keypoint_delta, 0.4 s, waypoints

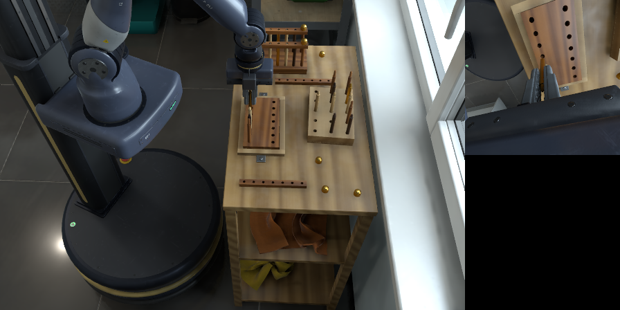R 11 885 837, 0 100 0, 100 0 -6, 8. Base. Camera 992, -3 80 60, 100 4 0

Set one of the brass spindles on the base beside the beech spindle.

R500509500508500501493500501 B500500500
